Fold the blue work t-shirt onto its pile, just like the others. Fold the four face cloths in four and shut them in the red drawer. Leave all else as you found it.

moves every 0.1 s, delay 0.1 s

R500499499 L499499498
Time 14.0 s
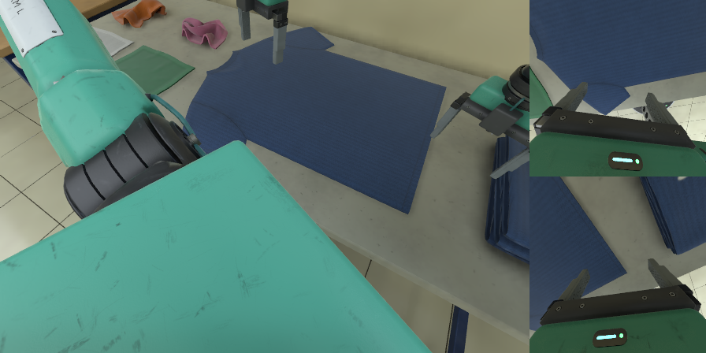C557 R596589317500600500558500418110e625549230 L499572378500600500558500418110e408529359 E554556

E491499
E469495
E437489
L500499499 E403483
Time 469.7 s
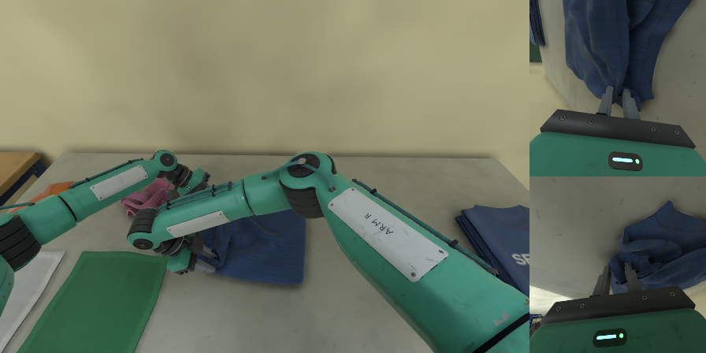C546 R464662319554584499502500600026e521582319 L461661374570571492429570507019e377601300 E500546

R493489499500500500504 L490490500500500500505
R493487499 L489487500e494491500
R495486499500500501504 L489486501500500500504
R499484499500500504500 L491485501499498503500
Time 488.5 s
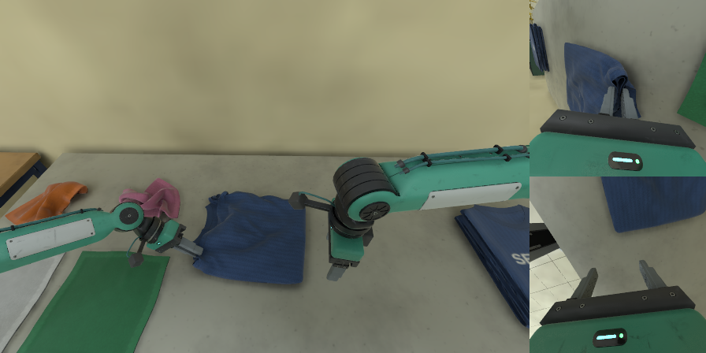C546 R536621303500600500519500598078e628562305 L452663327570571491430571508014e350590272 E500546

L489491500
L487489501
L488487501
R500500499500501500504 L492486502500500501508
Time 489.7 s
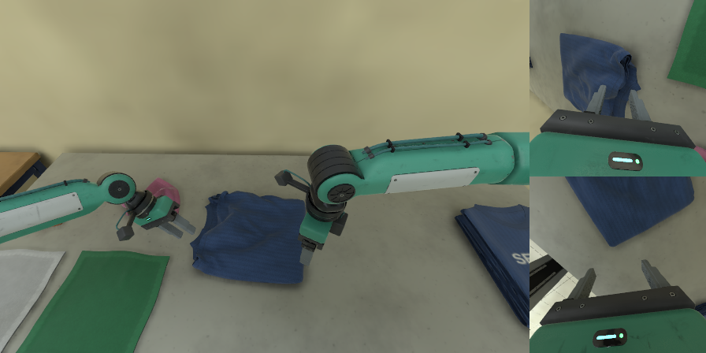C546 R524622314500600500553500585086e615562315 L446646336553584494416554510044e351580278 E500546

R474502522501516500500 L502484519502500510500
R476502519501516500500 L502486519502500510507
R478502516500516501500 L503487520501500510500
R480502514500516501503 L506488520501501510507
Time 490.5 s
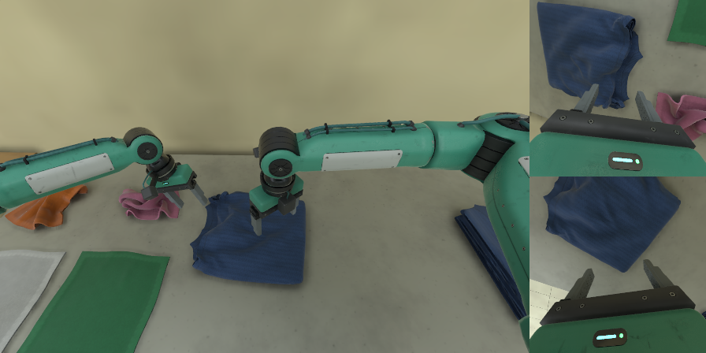C546 R505625329500600500586500551093e596565324 L450636354528596497405528513070e365576299 E500546

R481502511501516501500 L520490527501501510500
R482502511501516500500 L522491528502501510507
R481502510500516500500e478500506 L524492528502502510500
R481502509500516500504 L526492529502502511506
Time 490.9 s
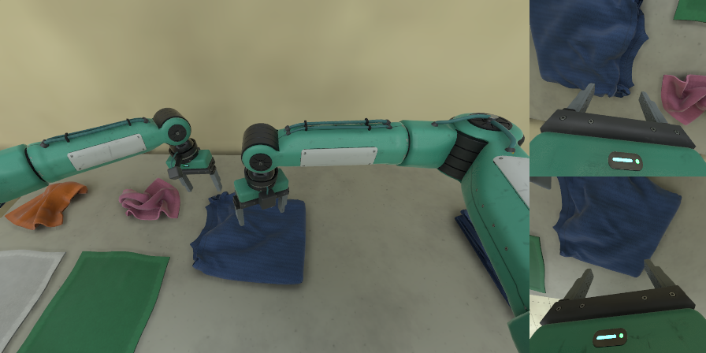C546 R497626334500600500596500530096e588566326 L458633366514599498402514515084e379573312 E500546

R481502509501515500500 L527493531502501511500e547489531
R483502507501514501500 L526494530502501509500e546489527
R490501504500509501500 L517496519501501506500
R497500500500504500500
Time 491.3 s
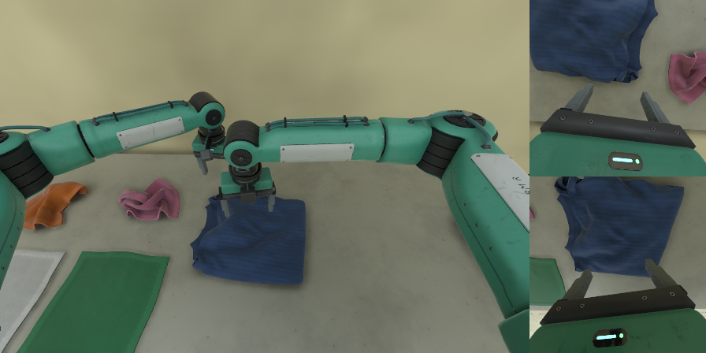C546 R489627338500600500600500509100e581567328 L469630378500600500401500517090e396569322 E500546

hold
hold
R500499499
hold
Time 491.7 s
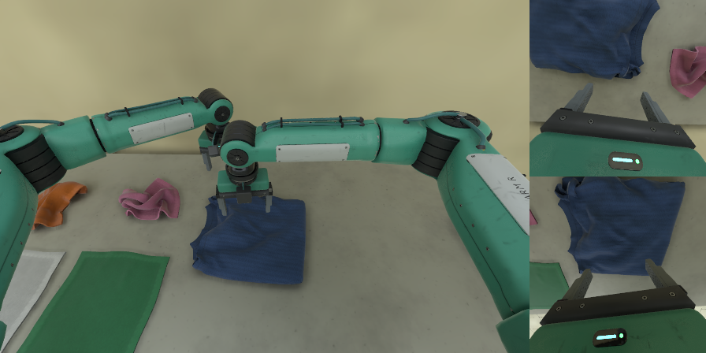C546 R489627338500600500600500507100e581567328 L469630379499600500401499517090e396569322 E500546

L501500499
L501500499
hold
hold
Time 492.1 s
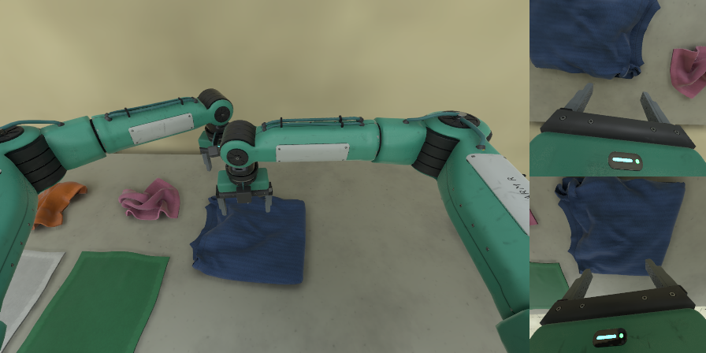C546 R489627338500600500600500507100e581567328 L469631379499600500401499517090e396569322 E500546

B496499500
B485494500
B469488500
B457483500
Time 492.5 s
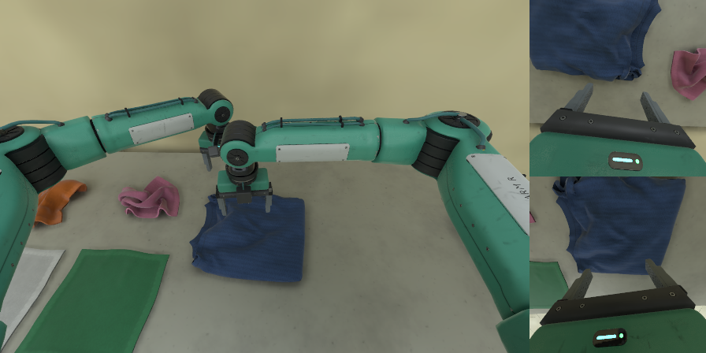C546 R489627337501600499600499507100e582566325 L470631377500600500401500517090e397569319 E500546

B453481500
B456482500
B466486501
B482493500
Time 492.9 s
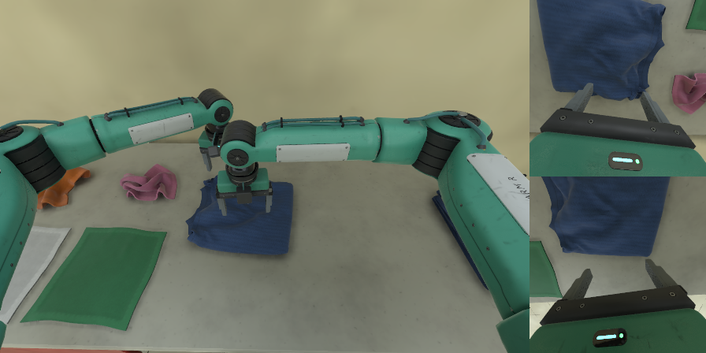C546 R488626339500600500600500507100e579567332 L469630379499600501402499517090e395569326 E500546

hold
hold
hold
hold
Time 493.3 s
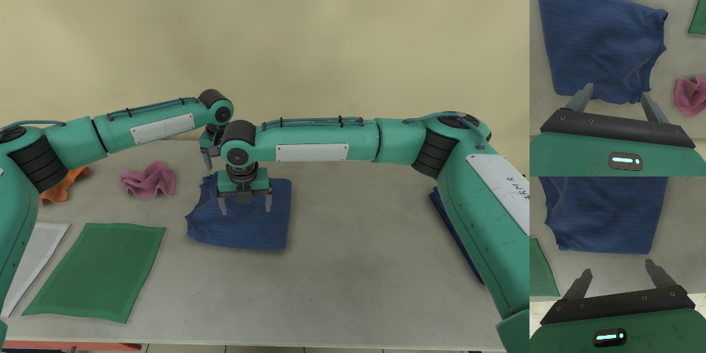C546 R489628338500600499600500507100e581567327 L470631379499600500401499517090e397569321 E500546

hold
hold
hold
hold
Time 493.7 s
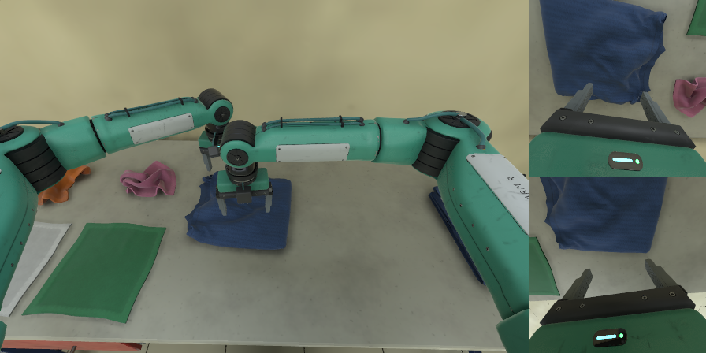C546 R489627338500600500600500507100e581567328 L469630379499600500401499517090e396569322 E500546

hold
hold
R491515505500502500500 L505513508500500500503
R481531512500504500500 L509527517
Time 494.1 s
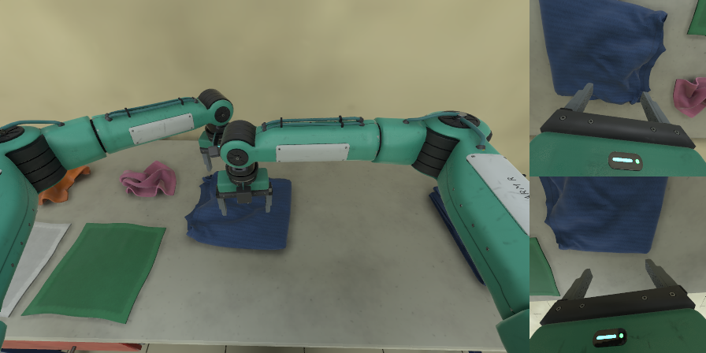C546 R487629339500600500600500506100e579568329 L470632380499600500401499517090e397570323 E500546

R476539515500505500500 L510535522
R478536515501506500500 L509531521
R480532512501506500500 L509528517
R482529510501505500500e477516498 L508525515501500500504
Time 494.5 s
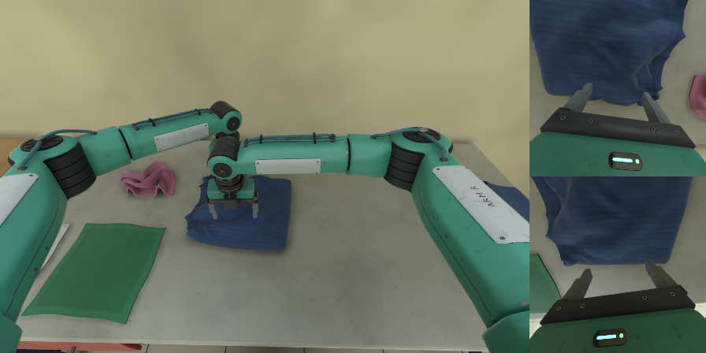C546 R478644345501600500600499498100e568577328 L474646389499600499401499517093e408577325 E500546

R484527509501505501500e479514498 L507523513
R486525508500506501500 L506521512501499500500
R489522506500506501500 L505520510
R492518505501505500500 L504517508500500500503
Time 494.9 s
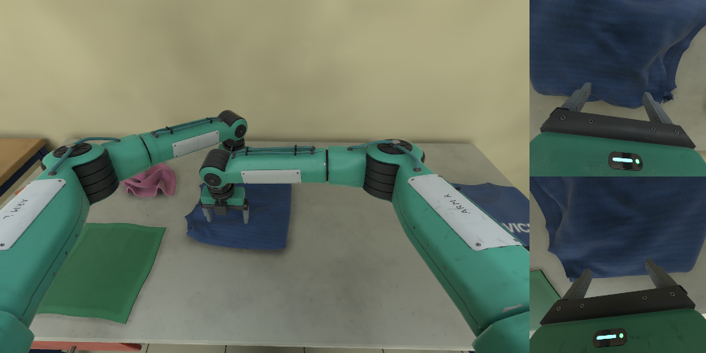C546 R472655349500600499600500490100e560583327 L476656394499600500401499516097e416582326 E500546

R494515503501505500500 L504514505
R496513502501505500500 L503512502
R499511500500503501500 L501510500e508504500
R500509499 L500508499e506502500
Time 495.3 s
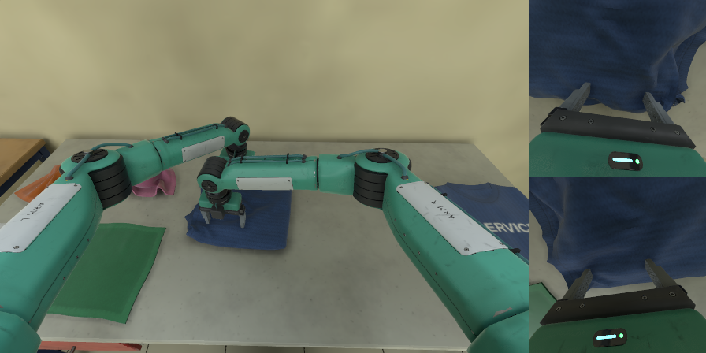C546 R470661351500600500599500484100e557587326 L477661396499600500401500517100e420585326 E500546

R501506499 L500506499
R500504499 L501504499
R500502499 L500502499
hold
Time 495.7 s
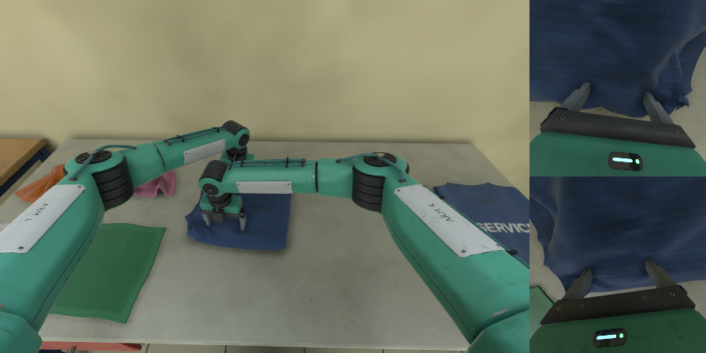C546 R470664351500600500599500484100e557588326 L477664396499600500401499517100e420586326 E500546

hold
R501499499
hold
hold
L501498498
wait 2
L500499499500499500500
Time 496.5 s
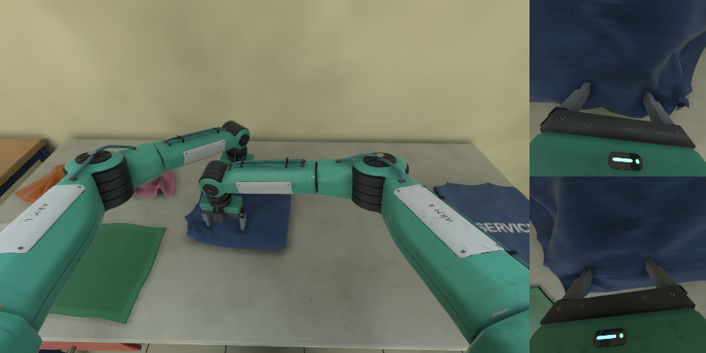C546 R470664351500600500599500484100e557588326 L477664396499600500401500517100e420586326 E500546

hold
hold
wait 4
R501501499 L500501499
R501502499 L500503499
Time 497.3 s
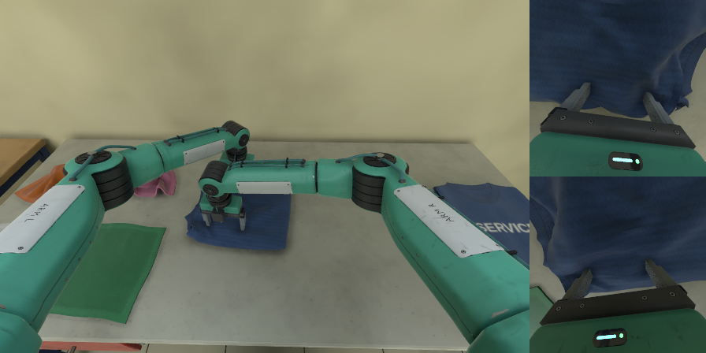C546 R470664351500600500599500484100e557588326 L477664396500600500401500516100e420586326 E500546

L501503498
L501502498
hold
R500500499
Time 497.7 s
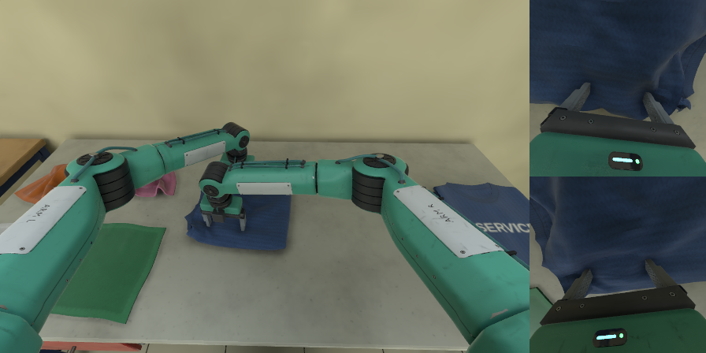C546 R470665351500600500599500484100e557589326 L477665396500600500401500516100e420587326 E500546

hold
L500500499
R501500499
hold
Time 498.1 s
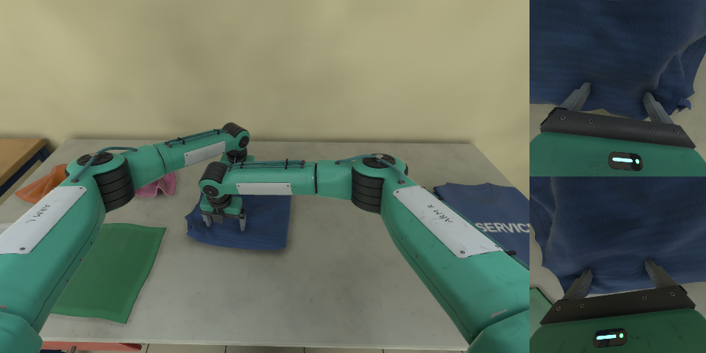C546 R470665351500600500599500484100e557589326 L477666396500600500401500516100e421587326 E500546

L501500499
hold
L500500499
hold
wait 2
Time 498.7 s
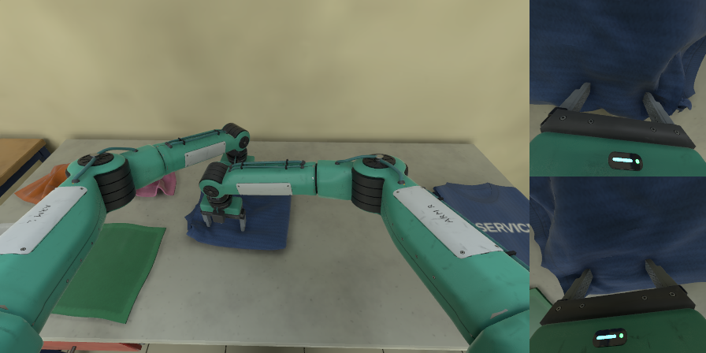C546 R470665351500600500599500484100e557589326 L477666396500600500401500516100e421587326 E500546

R500500499
L500500499
R501500499
R501500499
L501500498
R500500499
L500500499
R501500499 L500500499
R501500499
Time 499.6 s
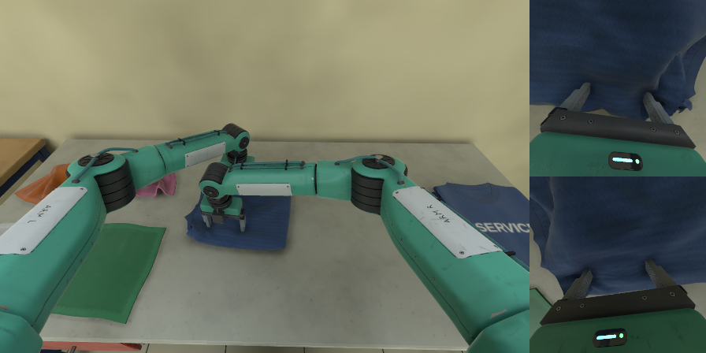C546 R470666351500600500599500484100e557589325 L477666396500600500401500516100e421587326 E500546

hold
L500500499
R500500499 L500501499
R501500498500499500500 L500501498500499500500
R502500497500496500500 L499500496500496500500
R503500494500493500500 L496500493500493500500
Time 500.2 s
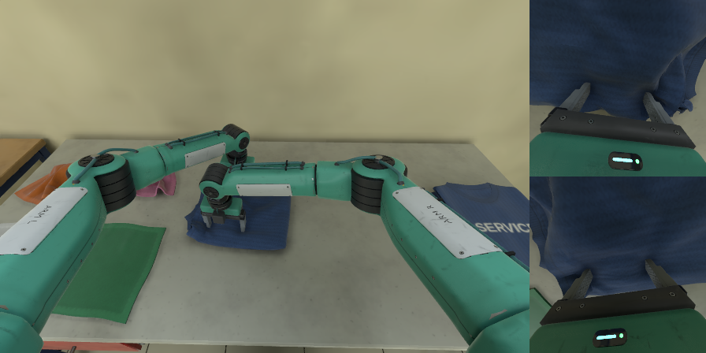C546 R470666351500600500599500485100e557589325 L477667396500600500401500515100e421588326 E500546

R503500490500492500500 L494500490500492500500
R505500486500492500500 L492500487500492500500
R506500483500492500500 L491500484500492500500
R507500482500492500500 L491500482500492500500
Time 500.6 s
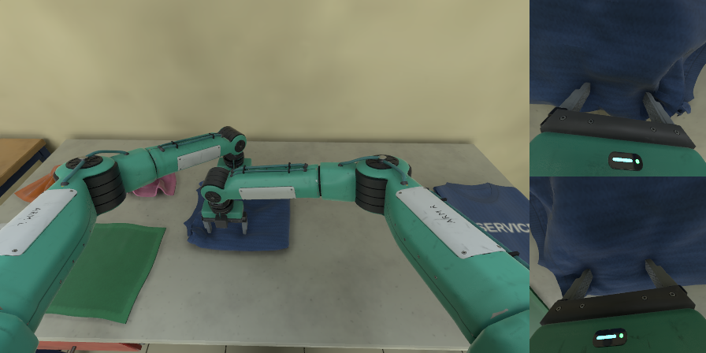C546 R472666345500600500600500498100e560589325 L474667391500600500400500502100e413588324 E500546

R507500482500492499500 L491500482500492500500
R507500482500492499500 L491500482500492501500
R507500483500492500500 L491500482500492501500
R508500485500493500500 L493501482500492500500
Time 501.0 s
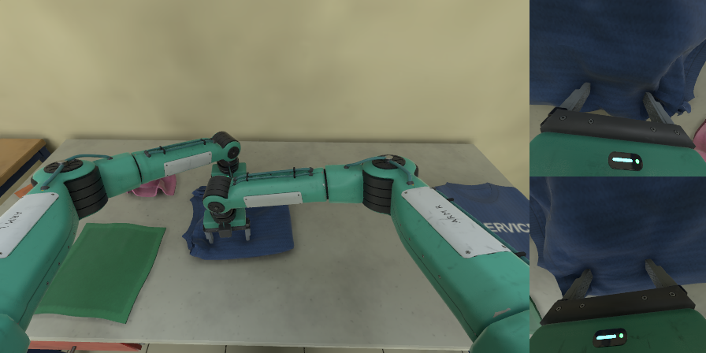C546 R474666339501600500600499508100e562590326 L471667385500600501400500492100e407588322 E500546

R508500486500493500500 L494501483500492500500
R507500487500492500500 L494500484499492500500
R507500487500492500500 L494500484499492500500
R508500487500492500500 L494501484499492500500
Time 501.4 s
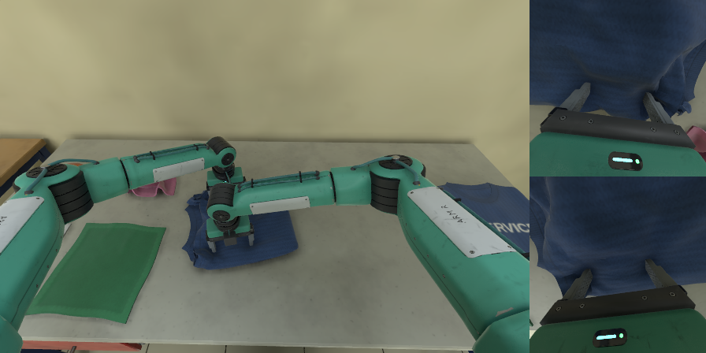C546 R477667333500600501598499521100e567589326 L468667378501600500402501479100e399589319 E500546

R509500487499492500500 L495501483500492501500
R509500487499492500500 L496500483500492501500
R509500488500492500500 L496500483500492500500
R509500488500492500500 L496501483499492500500
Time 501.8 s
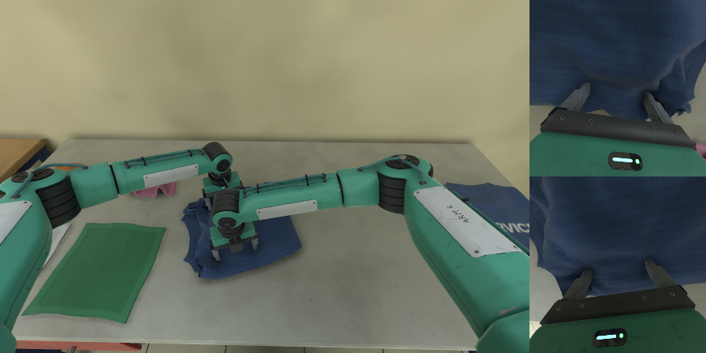C546 R480667329500600500595500531100e569589325 L466667373500600501405501470100e395589318 E500546

R509500488500493500500 L497501482499492500500
R509500489500493500500 L498501482499492501500
R510500489500492500500 L498501482500492501500
R510501489500492500500 L499501482500492500500
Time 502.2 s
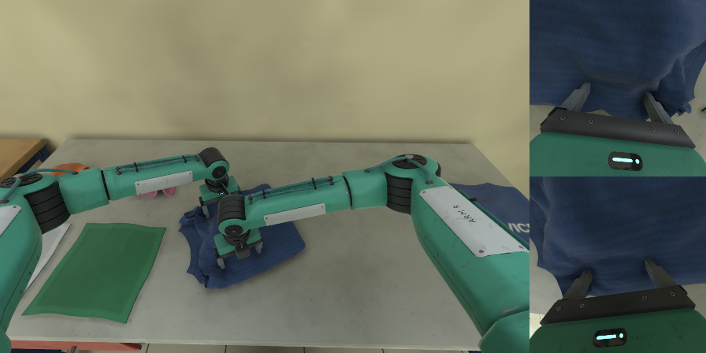C546 R484667324500600501591500542100e574589325 L465667366500600501409501458100e390590315 E500546

R510500488500492500500 L499501482499492500500
R510500489500492500500 L499501482499492500500
R511500490500492500500 L500501482499492501500
R511500490499492500500 L500501482500492501500
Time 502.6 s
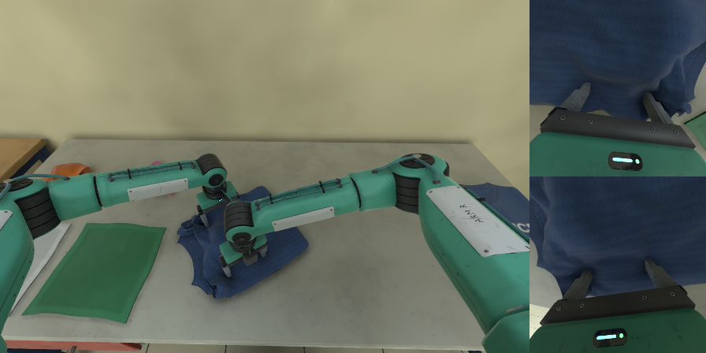C546 R488667320500600501585500553100e577588325 L464667359501600500415501447100e387591312 E500546

R511500490499493500500 L499501482500493500500
R511500490500493500500 L499501481499493500500
R511500490500492500500 L500501481499492500500
R511500491500492500500 L500501481500492500500
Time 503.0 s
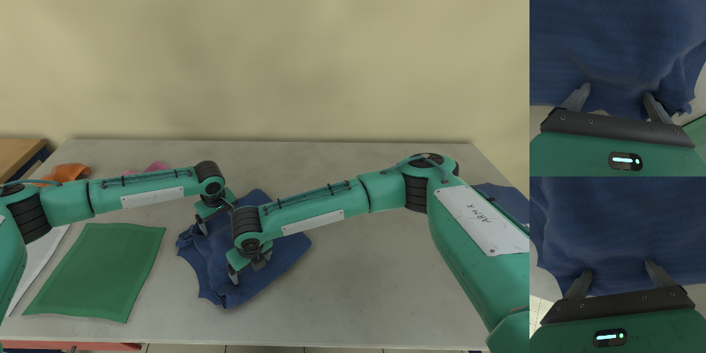C546 R492667316500600500579500562100e581587325 L464667352501600501421501438100e384592310 E500546

R512500491500492500500 L500501481500492501500
R512500491500492499500 L501501481499492501500
R512500491500492499500 L502501481499492500500
R511501492500493500500 L503501482499492500500
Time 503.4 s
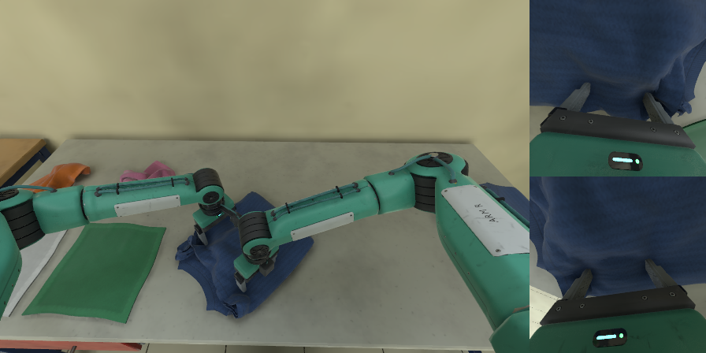C546 R497667313501600500571499571100e584586324 L464667345501600501429501430100e381594308 E500546

R512500492500493500500 L503501481499492500500
R512500492500492500500 L504501481500492500500
R512500492500492500500 L504501481500492500500
R512501492500492500500 L504501481499492501500
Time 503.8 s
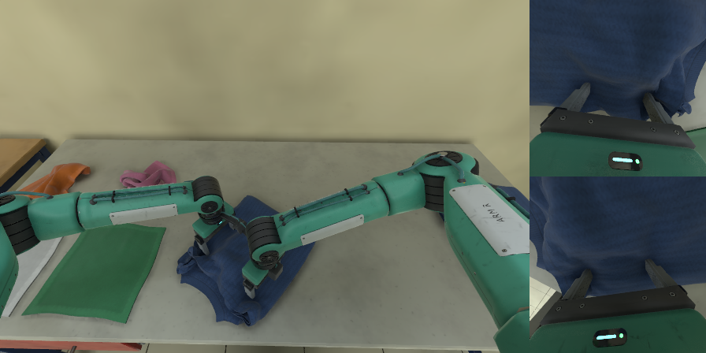C546 R501667310500600500562500578100e589585323 L466667339501600501437501422100e380595306 E500546

R512500493500492500500 L505501481499492501500
R513500493500492500500 L505501481499492500500
R513500493500493500500 L505501481500492500500
R513500493500493500500 L506501481500492500500
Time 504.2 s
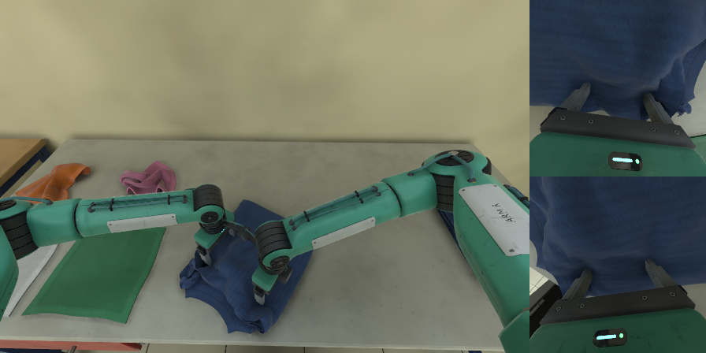C546 R506667307500600500553500585100e593584322 L467667332501600501447501415100e380598304 E500546

R513500494500492500500 L507501481499493500500
R513501495500492500500 L507501482499492500500
R513501495500492499500 L507501481499492500500
R513500494500492499500 L508500481499492500500
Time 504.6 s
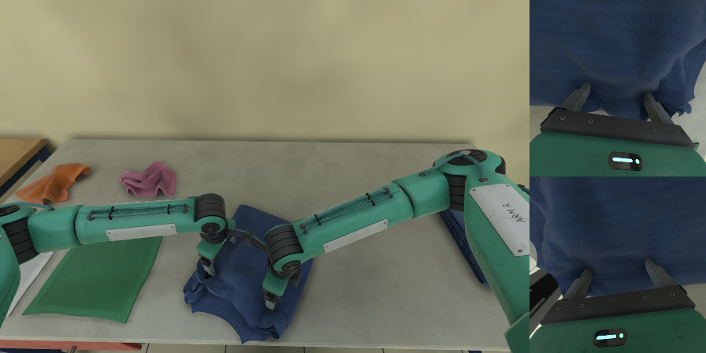C546 R511667305500600500544500590100e596583321 L469667326501600501456501410100e380599304 E500546

R513500495500492500500 L509500482499492501500
R513500495500493500500 L509501482500492501500
R514501496500493500500 L509501482500493500500
R514501496500492500500 L509501482499493500500
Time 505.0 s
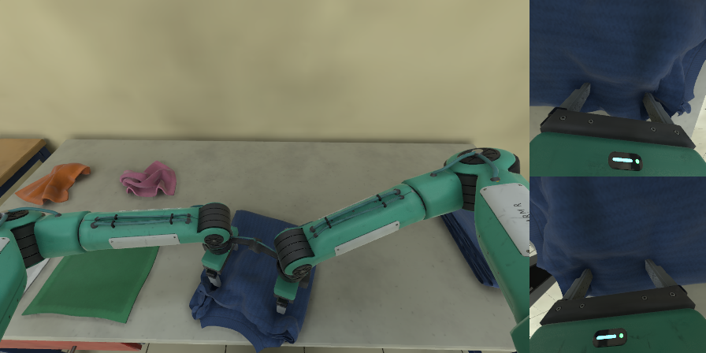C546 R517667303500600500533500594100e601581320 L473667318500600501467501405100e382603303 E500546

R513500497500492500500 L510501483499492500500
R513500497500492500500 L510501483499492500500
R514500497500492500500 L510501483500492500500
R514501497500492499500 L511501483500492500500
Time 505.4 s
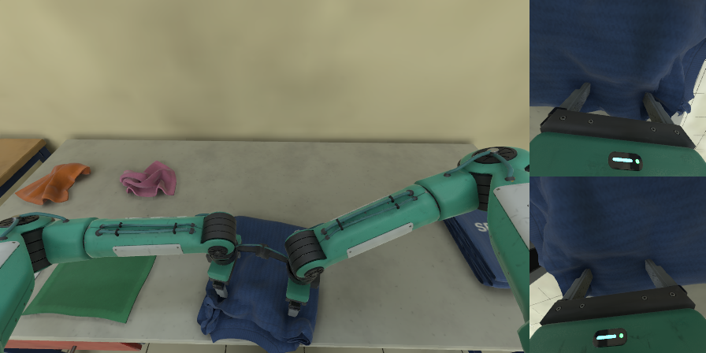C546 R522667302500600500521500598100e606578318 L477667312500600501478501402100e385607303 E500546

R514500497500493499500 L512501483499492500500
R513500498500493500500 L512500484499492500500
R514501498500492500500 L512500484500492500500
R514500498500492500500 L513501484500492500500
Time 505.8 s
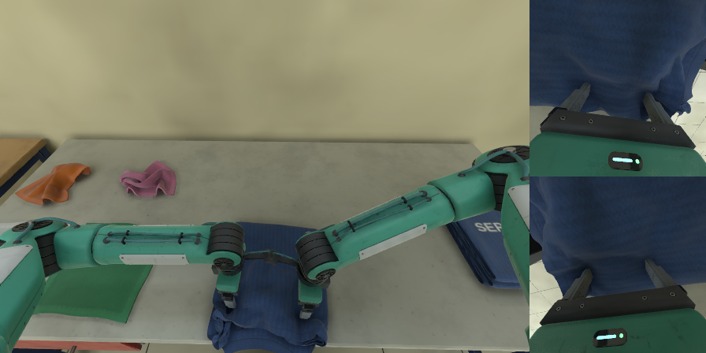C546 R527667301500600500510500599100e611576316 L481667306501600501490501401100e389611303 E500546

R514500498500492500500 L513501484499492500500
R511501499500494500500 L511500488499494500500
hold
L502501497
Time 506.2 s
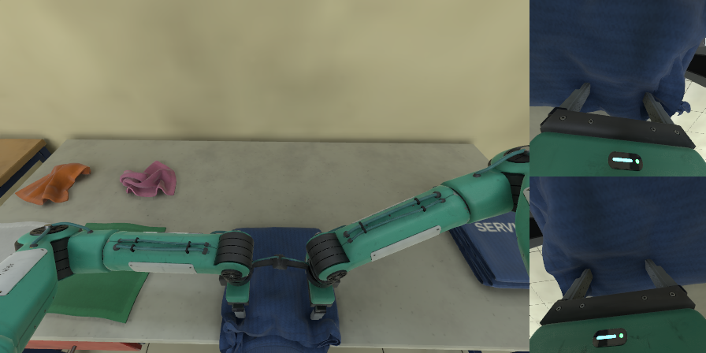C546 R531667300500600500502500600100e614574314 L485667302500600501498501400100e393615303 E500546

R500500500 L500501498
hold
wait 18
R500500499 L500501497
R500501497 L500500496
